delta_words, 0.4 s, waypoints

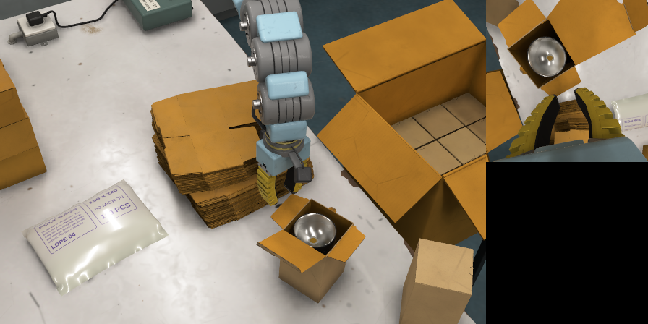R 72 940 774, 1 100 -2, -82 0 -58, 31. Base. Camera 1139, 0 74 67, 100 0 0

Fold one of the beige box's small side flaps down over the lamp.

R left 20 down 1 away 16 tipaway 1 ccw 17 tipleft 1 close 1 B500500500
